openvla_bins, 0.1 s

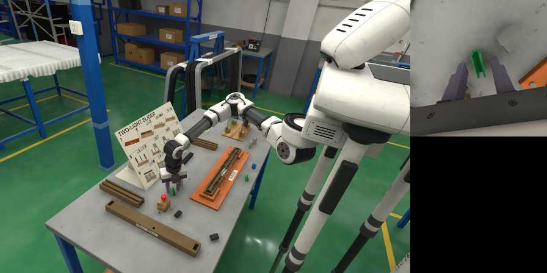R -147 242 1061, -9 84 53, 92 -14 37, 36. Base. Camera 804, 9 -85 -53

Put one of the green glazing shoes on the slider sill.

128 128 128 128 128 128 0 128 128 128
